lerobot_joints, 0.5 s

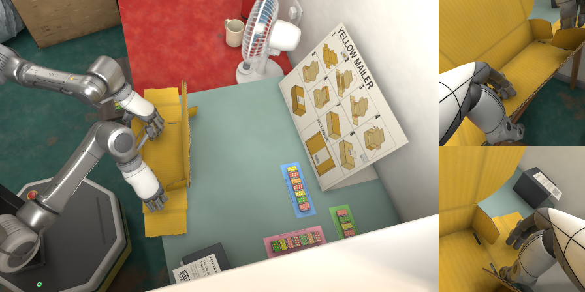R joints 4 4 -38 99 -26 -108 104, 461 -160 818, 1 10 -100, 32 -94 -9, 40, tips 14 22 134, 25 78 135, 7 78 135, -11 78 131. L joints 1 12 -35 108 15 -67 11, 466 56 801, -15 -13 -98, -86 51 6, 53, tips 13 -17 133, 25 -85 135, 7 -88 134, -11 -90 130. Torso joints 863. Base. Camera 499 -553 1823, 17 43 -89, 96 -29 4
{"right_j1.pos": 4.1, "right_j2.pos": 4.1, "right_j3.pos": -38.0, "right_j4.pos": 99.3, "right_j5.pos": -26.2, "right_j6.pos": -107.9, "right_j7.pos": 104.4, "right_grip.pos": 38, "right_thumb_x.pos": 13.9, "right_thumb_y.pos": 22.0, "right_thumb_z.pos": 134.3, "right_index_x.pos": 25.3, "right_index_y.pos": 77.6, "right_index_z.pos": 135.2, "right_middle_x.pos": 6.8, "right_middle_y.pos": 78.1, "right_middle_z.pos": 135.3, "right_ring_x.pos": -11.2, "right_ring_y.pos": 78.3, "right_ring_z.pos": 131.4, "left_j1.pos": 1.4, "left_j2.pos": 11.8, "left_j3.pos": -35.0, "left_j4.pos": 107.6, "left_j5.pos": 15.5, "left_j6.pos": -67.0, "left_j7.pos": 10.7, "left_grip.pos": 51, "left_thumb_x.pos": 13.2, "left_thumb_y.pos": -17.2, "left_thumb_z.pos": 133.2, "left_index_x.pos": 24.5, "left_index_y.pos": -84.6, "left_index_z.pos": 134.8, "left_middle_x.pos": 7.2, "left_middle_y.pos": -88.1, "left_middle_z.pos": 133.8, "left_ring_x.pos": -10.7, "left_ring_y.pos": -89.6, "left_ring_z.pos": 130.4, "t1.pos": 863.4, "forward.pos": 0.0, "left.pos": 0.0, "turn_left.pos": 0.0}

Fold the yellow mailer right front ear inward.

{"right_j1.pos": 1.0, "right_j2.pos": 8.3, "right_j3.pos": -37.6, "right_j4.pos": 102.6, "right_j5.pos": -28.9, "right_j6.pos": -104.3, "right_j7.pos": 104.8, "right_grip.pos": 37, "right_thumb_x.pos": 13.8, "right_thumb_y.pos": 23.0, "right_thumb_z.pos": 134.4, "right_index_x.pos": 24.6, "right_index_y.pos": 77.4, "right_index_z.pos": 135.2, "right_middle_x.pos": 6.8, "right_middle_y.pos": 78.2, "right_middle_z.pos": 135.4, "right_ring_x.pos": -11.2, "right_ring_y.pos": 78.3, "right_ring_z.pos": 131.4, "left_j1.pos": 2.1, "left_j2.pos": 11.8, "left_j3.pos": -34.9, "left_j4.pos": 105.9, "left_j5.pos": 16.8, "left_j6.pos": -68.1, "left_j7.pos": 10.8, "left_grip.pos": 48, "left_thumb_x.pos": 12.9, "left_thumb_y.pos": -17.7, "left_thumb_z.pos": 133.2, "left_index_x.pos": 24.5, "left_index_y.pos": -84.2, "left_index_z.pos": 134.9, "left_middle_x.pos": 6.3, "left_middle_y.pos": -84.3, "left_middle_z.pos": 134.8, "left_ring_x.pos": -11.7, "left_ring_y.pos": -81.8, "left_ring_z.pos": 131.4, "t1.pos": 862.6, "forward.pos": -0.2, "left.pos": 0.0, "turn_left.pos": 0.0}
